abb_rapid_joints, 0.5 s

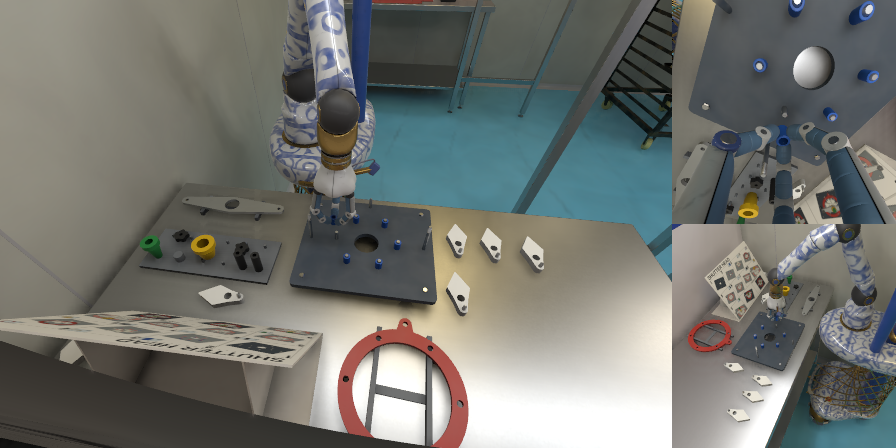R joints -34 19 -12 116 1 43 20, 438 154 110, 6 -4 -100, 100 4 6, 10, tips 0 -14 145, 11 6 146, -11 6 145. Torso joints 558. Base. Camera 924 245 620, -67 -12 -73, -16 99 -1
MoveAbsJ [-34.2,19.4,-11.6,116.1,0.8,42.6,20.4], vmax, fine, tool0;
g_MoveTo 10.5;
Set_thumb [0.0,-14.4,145.4];
Set_index [10.8,5.6,145.7];
Set_middle [-11.5,6.3,145.0];
Set_torso [558.1];
Set_base [0.0,0.0,0.0];

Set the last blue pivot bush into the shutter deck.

MoveAbsJ [-34.1,21.9,-11.0,116.9,1.5,39.1,20.4], vmax, fine, tool0;
g_MoveTo 0.0;
Set_thumb [0.0,-5.2,141.0];
Set_index [-1.6,-1.9,138.6];
Set_middle [0.2,-0.1,138.4];
Set_base [-0.1,0.2,0.0];
